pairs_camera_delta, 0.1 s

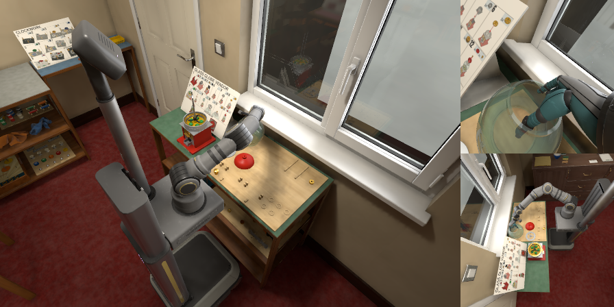R 114 -171 1483, -28 54 79, 45 -66 61, 53, tips 13 -6 104, 13 83 106, 5 37 62. Base. Camera 1920, 0 -68 -74

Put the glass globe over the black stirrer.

position x=-5 y=-6 z=-16 rotation rx=-0.1 ry=+0.0 rz=-0.1 grip=+28 thumb thumb_x=+0 thumb_y=-31 thumb_z=-16 index index_x=+2 index_y=+32 index_z=-19 middle middle_x=+0 middle_y=+0 middle_z=+0
